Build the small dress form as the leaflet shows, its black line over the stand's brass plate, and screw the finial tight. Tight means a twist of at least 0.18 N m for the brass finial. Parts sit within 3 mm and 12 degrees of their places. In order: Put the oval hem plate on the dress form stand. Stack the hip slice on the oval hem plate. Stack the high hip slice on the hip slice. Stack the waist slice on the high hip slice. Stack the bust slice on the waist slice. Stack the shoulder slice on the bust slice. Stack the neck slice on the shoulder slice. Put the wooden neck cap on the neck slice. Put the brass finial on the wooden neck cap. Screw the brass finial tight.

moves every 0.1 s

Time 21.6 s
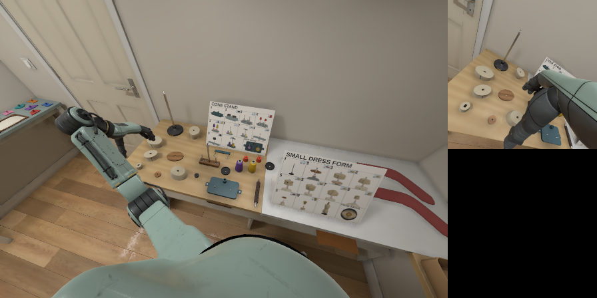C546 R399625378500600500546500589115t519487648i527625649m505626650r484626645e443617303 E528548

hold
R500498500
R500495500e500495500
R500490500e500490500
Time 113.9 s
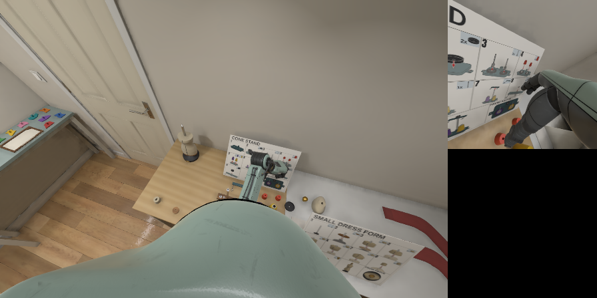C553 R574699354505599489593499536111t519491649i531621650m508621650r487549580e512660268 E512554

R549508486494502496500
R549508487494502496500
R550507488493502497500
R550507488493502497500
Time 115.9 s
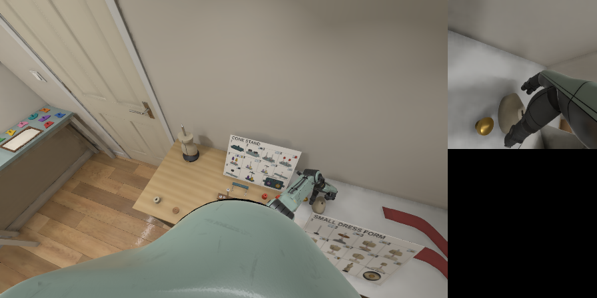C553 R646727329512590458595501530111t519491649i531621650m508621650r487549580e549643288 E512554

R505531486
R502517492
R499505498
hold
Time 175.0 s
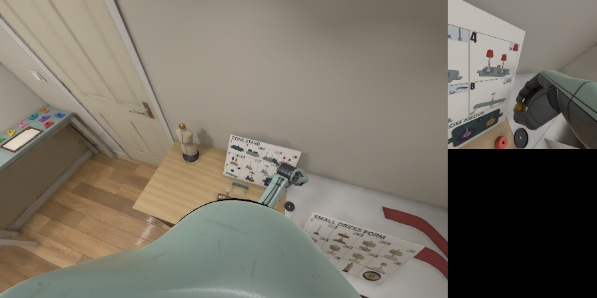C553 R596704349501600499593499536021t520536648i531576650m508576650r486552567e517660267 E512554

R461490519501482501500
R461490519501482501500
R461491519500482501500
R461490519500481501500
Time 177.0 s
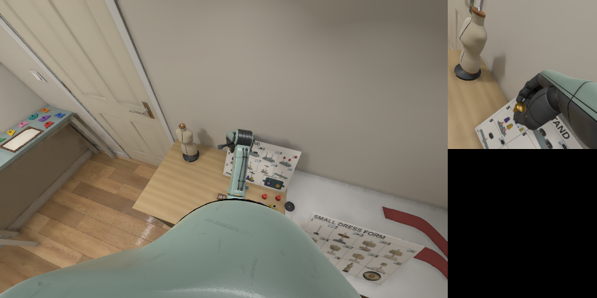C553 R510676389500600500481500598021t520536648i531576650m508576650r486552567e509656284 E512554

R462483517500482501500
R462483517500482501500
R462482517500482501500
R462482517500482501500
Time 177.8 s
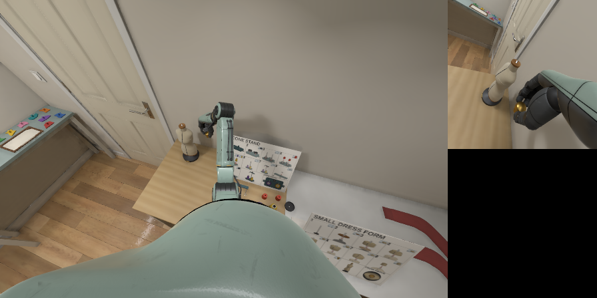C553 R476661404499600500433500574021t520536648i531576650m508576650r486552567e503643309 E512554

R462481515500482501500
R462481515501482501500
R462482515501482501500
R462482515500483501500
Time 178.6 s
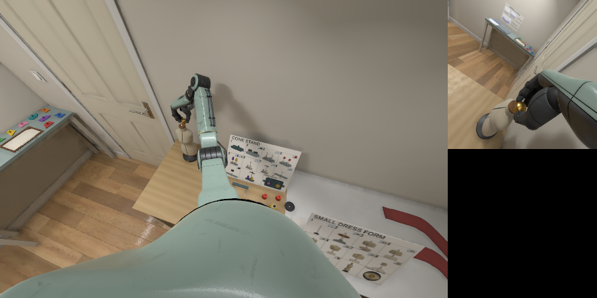C553 R443648416498600499404499529021t520536648i531576650m508576650r486552567e489618332 E512554

R488501504501494500500
R497500501
hold
hold
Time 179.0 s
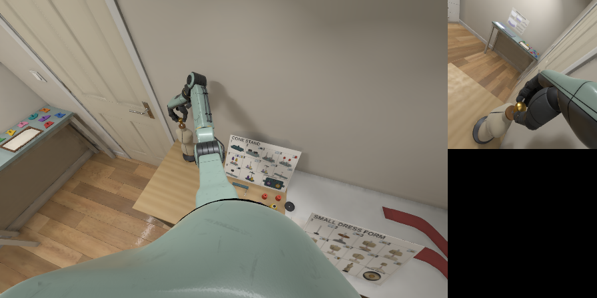C553 R439648417499600500403499524021t520536648i531576650m508576650r486552567e488615334 E512554

hold
R500503500500500501500
R499505500
R500504500499500501500
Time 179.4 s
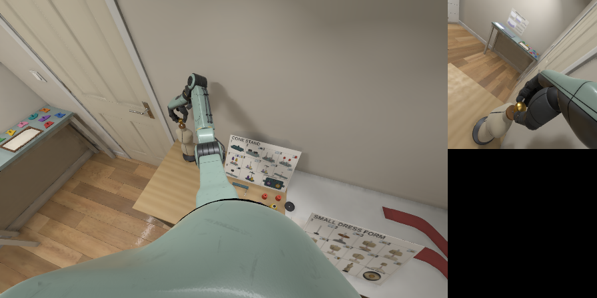C553 R439649417498600500403498524021t520536648i531576650m508576650r486552567e488616334 E512554

R500503500
R501504500
R500505500
R500505500
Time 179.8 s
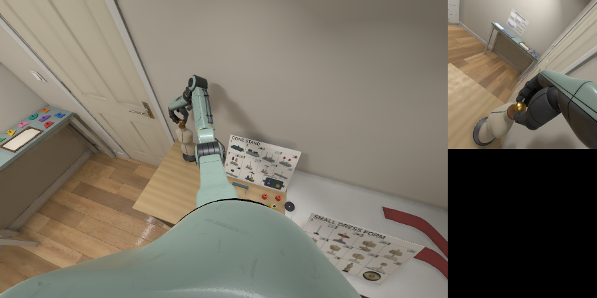C553 R439651417497600499403497524021t520536648i531576650m508576650r486552567e488616334 E512554

R500505500
hold
R501501500
Rm500496498
hold
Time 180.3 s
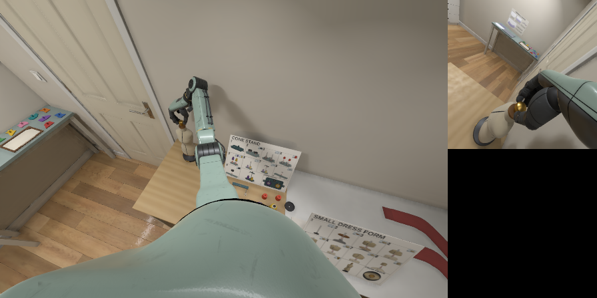C553 R439653417497600499403497524021t520536648i531576650m508576649r486552567e488616334 E512554

Rt501508498i499495498
R500500500501500498500t501509498
R500500500501503497500i499494498
R500500500500515498500m500495499
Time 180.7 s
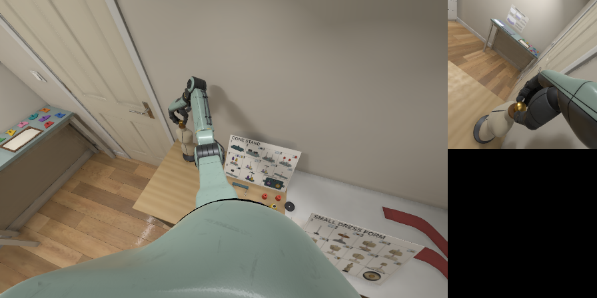C553 R439653417500600500404500529021t520536648i531576649m508576649r486552567e488617333 E512554

R500500500500529499500
R500500499500535499500
R500500499500537500500
R500501500500537500500
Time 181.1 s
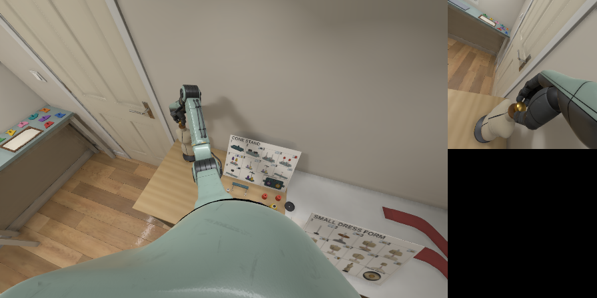C553 R439653417499600499432500573021t520536648i531576649m508576650r486552567e485628324 E512554

R500501500500537499500
R500501499500537499500
R499500500500537499500
R499501500500537499500
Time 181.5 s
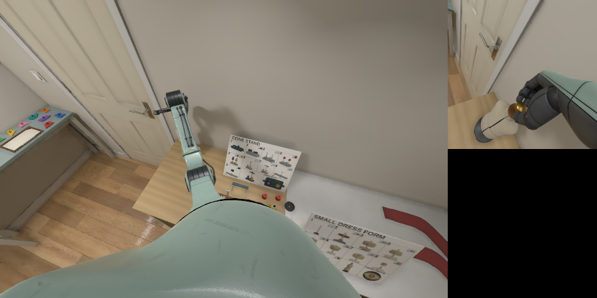C553 R439653417499600499483501599021t520535649i531575649m508576650r486552567e479633317 E512554

R500500500500536499500
R500500500500536499500
R499501500500537499500
R499500500500537499500
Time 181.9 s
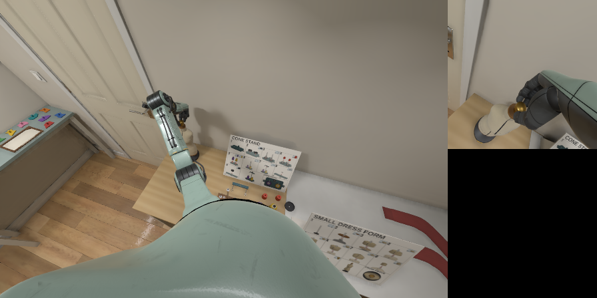C553 R439653417499600500538500593021t520535649i531575649m508576650r486552567e470629317 E512554

R499500500500537499500
R499500501500536499500
R500501501499534499500i499496499
R500500500499523500500t501504499i500498499m500498499
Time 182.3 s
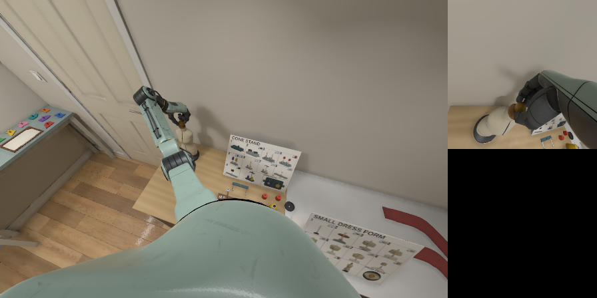C553 R439653418500600500579500561021t519535649i531575649m508576650r486552567e461617323 E512554

R500500500500509500500t501500500i500501500m500501500
R500500500500492500500t500499500
R500501500499477500500i500501500m500501500
R500501500499469500500t500499500i500501500m500501500
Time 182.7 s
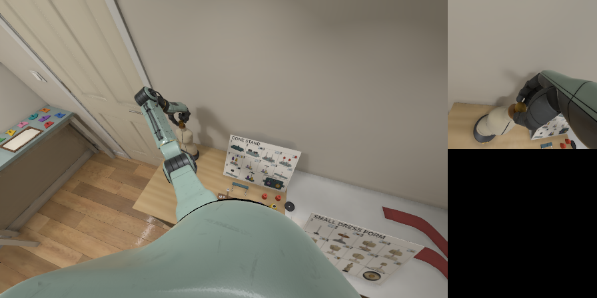C553 R438653417500600499566500575024t519534649i531577649m508577650r486552567e462619322 E512554

R500500500500465500500t500498500i500502500m500502500
R501500499501463500500t500497500i500503500m500503500
R501500499500462501500t500498500i500502500
R501500500500462501500r500498505
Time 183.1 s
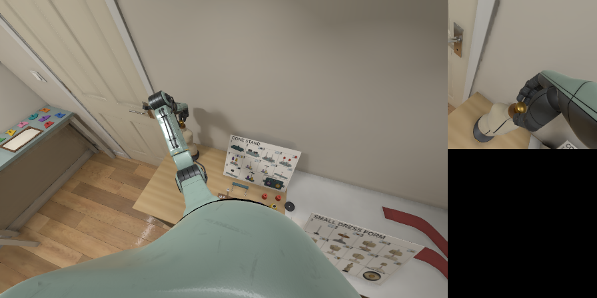C553 R439653417501600500516500599029t519531649i531579649m508580650r486552567e471630316 E512554

R501500500500462501500i500501501r500499506
R501500500500461501500r500499506
R501500500500461501500i500501500r500499507
R501500500500462501500
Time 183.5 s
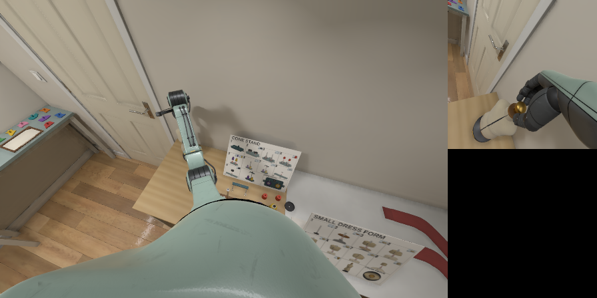C553 R439653417501600500465500594030t519531649i531580650m508581650r486550574e480633317 E512554

R501500501499462501500r500498505
R500500501499462501500
R500499501499462502500
R501499500499463502500t500503500i500498500m500497500r500500501
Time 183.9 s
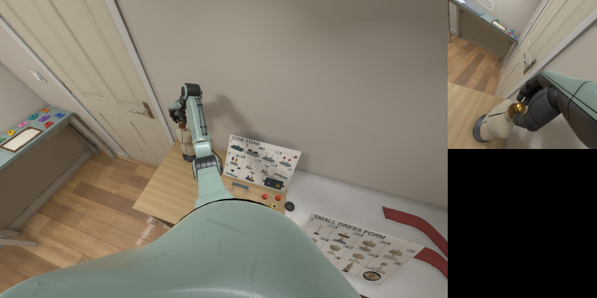C553 R439653417501600500415500553030t519531649i531580650m508581650r487548579e486626325 E512554

R501499500499465501500t500505500i500496500m500495500
R501499500499468501500t500505500m500495500
R500499500499481501500t500504500i500496500
R500499500500496500500t500503499i499499500m500499499r500500499
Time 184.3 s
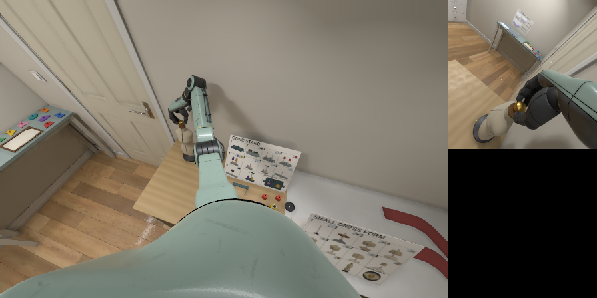C553 R439653417500600500402500519023t520534649i531577650m508576650r486548580e487614334 E512554

R500500499500512500500t501508498i499498499m500497498r500500497
R500500499500526500500t501511497i499496499m500496498r500500496
R500500499500533500500t501509498
R499500499500536500500t501509498i499496499r500500496
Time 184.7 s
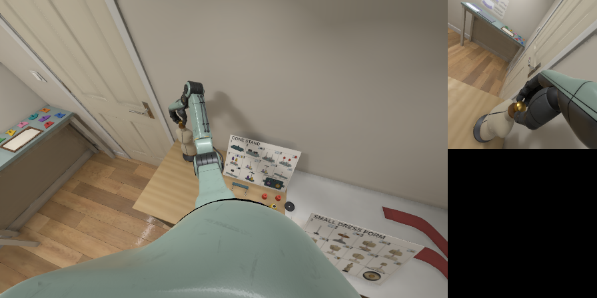C553 R439653417500600500416500555021t519536648i531577650m508576650r487548576e486624328 E512554

R499500500500538500500
R499500500500539500500t502511497i499494498m500494498r500500497
R499500500500539500500r500501497
R499500500500538499500
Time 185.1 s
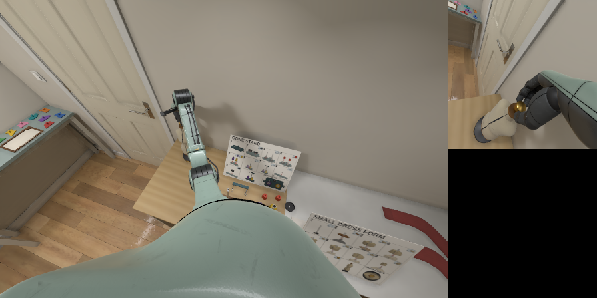C553 R439653417499600499461500592021t518536648i531577650m508576649r486549572e482632319 E512554

R499500500500538499500r500501497
R499499500501539499500
R498499500500539499500r500501497
R498499501500538499500
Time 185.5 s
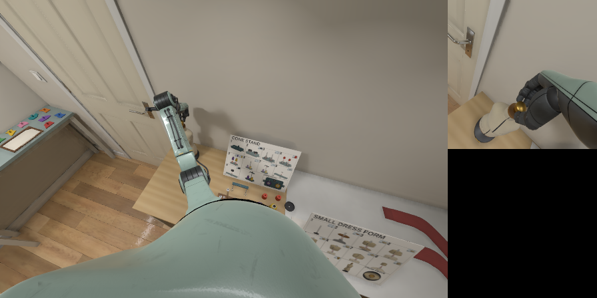C553 R439653417499600500518501598021t518536648i531576649m508575649r486550569e474632316 E512554

R499500501500538498500
R499499501500538498500t503512497r500501499
R499499501500537499500
R499499501500535499500
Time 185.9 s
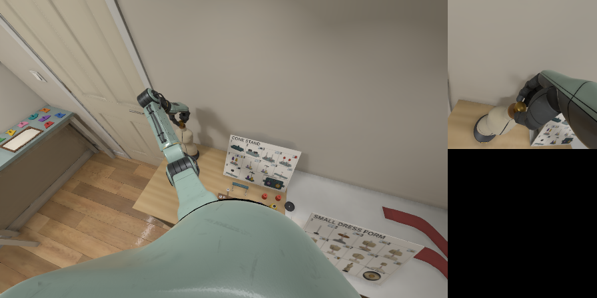C553 R439653417499600500568500573021t518536648i531576649m508575649r486551567e464623320 E512554

R499499501500529499500t502507498i500497499m500497499
R499499501500516499500t500501500i500499500m500499500
Rt500499500i500501500m500501500
hold
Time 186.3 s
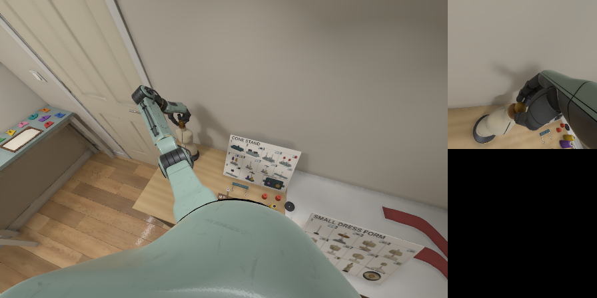C553 R439653417500600500582500558024t517534649i531577650m508577650r486551567e460614324 E512554

Rt501499500i500502500m500501500
Rm500501500
Rt501498500i500502500m500502500
R500500500500495500500i500501500
R500500500500483500500t500499500m500502499
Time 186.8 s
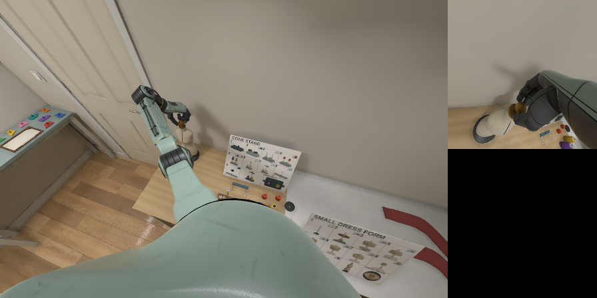C553 R438653417500600500580500560028t518532649i531579649m508579650r486551567e460615324 E512554

R501501499500472500500m500500499
R502500499500466501500
R502500499500463501500m500501501r500499503
R501500500500462500500t501500500i500501500r500497507
